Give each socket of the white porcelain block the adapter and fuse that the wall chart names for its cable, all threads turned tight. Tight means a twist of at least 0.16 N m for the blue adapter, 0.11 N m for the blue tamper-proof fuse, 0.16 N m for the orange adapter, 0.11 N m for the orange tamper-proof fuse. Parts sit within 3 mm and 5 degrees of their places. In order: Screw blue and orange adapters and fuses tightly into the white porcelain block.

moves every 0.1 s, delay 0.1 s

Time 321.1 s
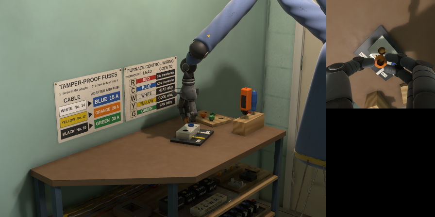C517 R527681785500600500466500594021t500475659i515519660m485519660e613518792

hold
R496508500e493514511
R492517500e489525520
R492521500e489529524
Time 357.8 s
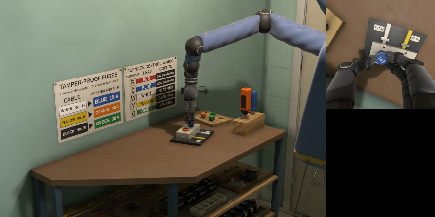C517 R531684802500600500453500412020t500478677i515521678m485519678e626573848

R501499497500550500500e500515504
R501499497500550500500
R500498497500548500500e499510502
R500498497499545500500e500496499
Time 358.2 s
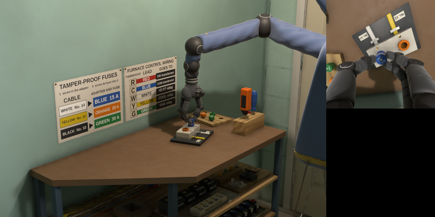C517 R532684802500600500406500465020t500478677i515521678m485519678e626578850

R500498497500544500500
R500498497500546500500e500508502
R500498497500548500500
R500498497500542500500e500500500
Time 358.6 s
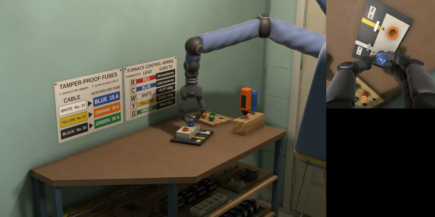C517 R532684802500600500403500524020t500478677i515521678m485519678e626579850

R500498497500532501500e500484496
R500498497500519501500e500485496
hold
R499498498500501500500
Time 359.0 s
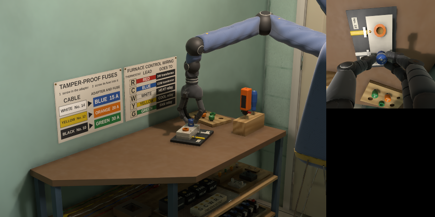C517 R532684801500600500415500553020t500478677i515521678m485520678e626574849

hold
R500499499500500500500
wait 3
Ri500493498
R500499498500499500500t500505498i500497499m500497499e499497498
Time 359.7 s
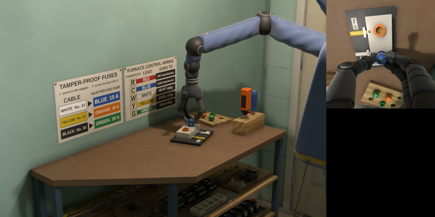C517 R532684801500600500415500553020t500478677i515521678m485520678e626574849

R500498498500498500500t500499500i500501500m500501500e499493497
R500498498500497500500t500498500i500502500m500502500e499493497
R499499498500494500500t500497500i500503500m500503500e499496498
R499499498500483500500t500496500i500504500m500504500
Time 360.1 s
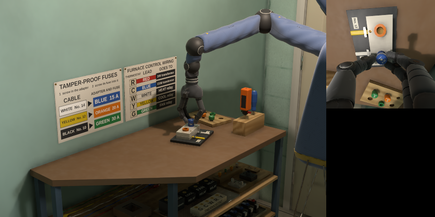C517 R532684801500600500413500550023t500476677i515523678m485521678e626571848

R500499498500471500500t500494500i500505500m500506500
R500498499500460500500i500502500
R500498499500453501500t500498500i500501500m500503500e500487495
R500498500500450501500t500500499
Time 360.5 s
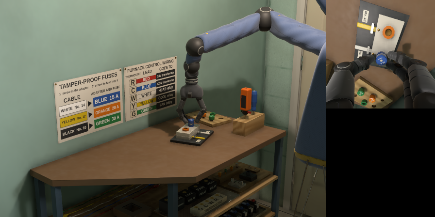C517 R532684801500600500400500495034t500471677i515527678m485527678e626566846

R500498500500450500500
R500499500500450500500e498485492
R499499499500450500500
R499499499500450500500
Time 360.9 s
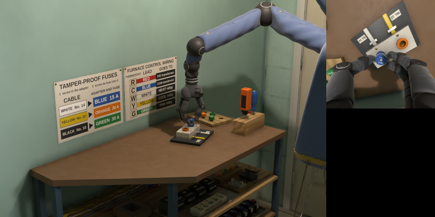C517 R532684802500600500430500428033t500471676i515527678m485527678e626559843

R500499499500450500500e497485490
R500499499500449500500
R499498499500449501500e497482488
R499499498500449501500
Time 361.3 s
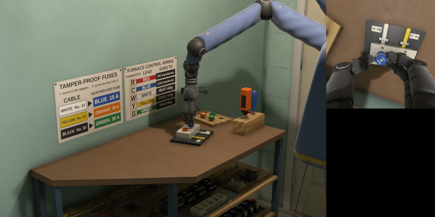C517 R531685802500600500498500400033t500471676i515527678m485527678e625551838

R499498499500450501500
R499498498500450500500e495484485
R499498498501449500500
R499498498501448500500
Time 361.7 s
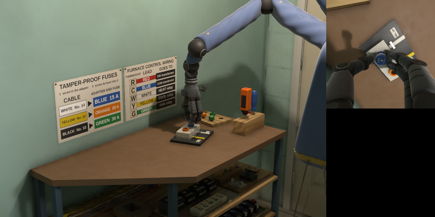C517 R531684802500600500560500420033t500471676i515527678m485527678e623543832

R499499498500448500500e495484483
R499498498500448500500
R500498498500448500500
R500498497500447501500e495484480
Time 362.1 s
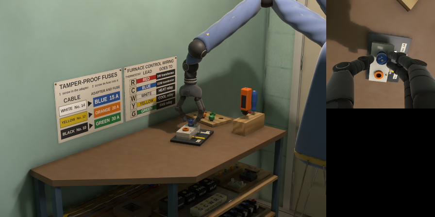C517 R531684801501600500600500495033t500471676i515527678m485527678e621535823

R501499497499447500500
R501498497500447500500
R500499498500448501500e494486478
R501499498500452500500e495490483
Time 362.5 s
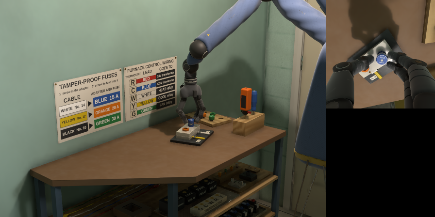C517 R531685800500600500574500567033t500471676i515527678m485527678e619528814

R501498499500462500500e498502500
R501499499500475500500e501509511
R501500500500489500500
R500499498
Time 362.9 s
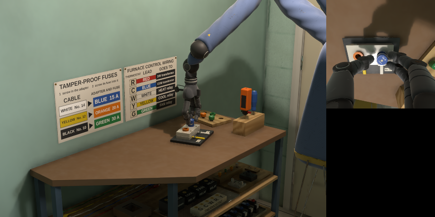C517 R531685801500600500542500591033t500471676i515527678m485527678e620528814

hold
hold
hold
Rt500503500i500496500m500496500e499507506
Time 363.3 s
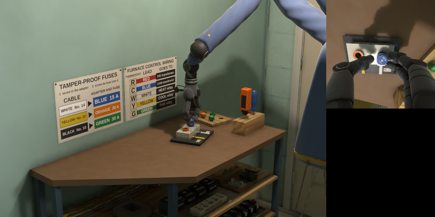C517 R531684800500600500542500591033t500471676i515527678m485527678e620528814

Rt500504500i500495500m500495500
R500499499500501500500t500504500i500495500m500495500e499508507
R499499498500502500500t500504500i500495500m500495500e499506506
R500499498500503500500t500504500i500499500m500499500
